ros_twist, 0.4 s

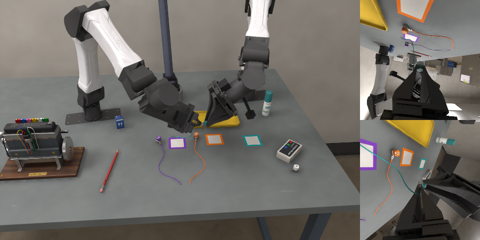R 320 26 107, 3 85 -53, -40 50 77, 5. L 322 62 106, -1 -84 -55, 100 0 -2, 14. Camera 1022 -174 656, -79 16 -59, 21 98 -1

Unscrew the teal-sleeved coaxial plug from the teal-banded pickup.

right_twist: {linear: {x: 0.001, y: -0.001, z: -0.001}, angular: {x: -0.07, y: -1.81, z: 1.13}}
right_gripper: {position: 0.003}
left_twist: {linear: {x: 0.000, y: 0.000, z: 0.000}, angular: {x: 0.00, y: 0.00, z: 0.00}}
left_gripper: {position: 0.004}
